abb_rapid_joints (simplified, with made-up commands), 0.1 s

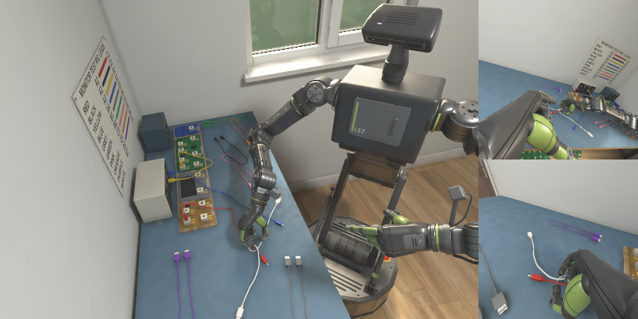R joints 15 44 -31 111 19 -59 83, 509 -218 30, 25 46 -85, 87 -49 -1, 8, tips 18 30 106, 18 64 108, 7 43 74, -10 41 66, -21 39 60. L joints 67 53 -60 100 126 -55 18, 448 82 288, -49 -71 -50, -82 57 0, 72, tips 15 12 123, 15 -106 124, 6 -43 75, -10 -40 66, -22 -39 60. Torso joints 426. Base. Camera 976 112 898, -60 -47 -65, -56 83 -9
T_ROB_R: MoveAbsJ [15.4,44.1,-31.1,111.3,19.4,-58.8,83.3], v10, fine, tool0;
T_ROB_R: g_MoveTo 8.4;
T_ROB_R: Set_thumb [17.5,30.2,106.5];
T_ROB_R: Set_index [18.1,63.9,107.6];
T_ROB_R: Set_middle [6.6,43.2,74.1];
T_ROB_R: Set_ring [-9.7,40.5,65.9];
T_ROB_R: Set_little [-21.3,39.0,59.8];
T_ROB_L: MoveAbsJ [66.8,52.9,-60.0,99.5,126.4,-54.7,17.9], v10, fine, tool0;
T_ROB_L: g_MoveTo 71.8;
T_ROB_L: Set_thumb [15.1,12.3,123.0];
T_ROB_L: Set_index [15.3,-105.5,123.8];
T_ROB_L: Set_middle [6.1,-43.5,74.7];
T_ROB_L: Set_ring [-9.9,-40.3,66.3];
T_ROB_L: Set_little [-21.7,-39.2,60.1];
Set_torso [425.7];
Set_base [0.0,0.0,0.0];

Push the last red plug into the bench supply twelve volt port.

T_ROB_R: MoveAbsJ [20.2,39.2,-34.5,107.5,18.0,-61.4,80.6], v200, fine, tool0;
T_ROB_R: Set_thumb [17.5,30.5,106.0];
T_ROB_R: Set_index [18.1,64.1,107.6];
T_ROB_R: Set_middle [6.6,43.3,73.7];
T_ROB_R: Set_ring [-9.7,40.6,65.4];
T_ROB_R: Set_little [-21.0,39.1,59.1];
T_ROB_L: MoveAbsJ [66.8,52.9,-60.0,99.5,126.4,-54.7,17.8], v20, fine, tool0;
T_ROB_L: g_MoveTo 71.9;
T_ROB_L: Set_thumb [15.1,12.0,123.1];
T_ROB_L: Set_index [15.4,-105.7,124.1];
T_ROB_L: Set_middle [6.0,-43.4,75.0];
T_ROB_L: Set_ring [-9.8,-40.5,66.5];
T_ROB_L: Set_little [-21.4,-39.6,60.4];
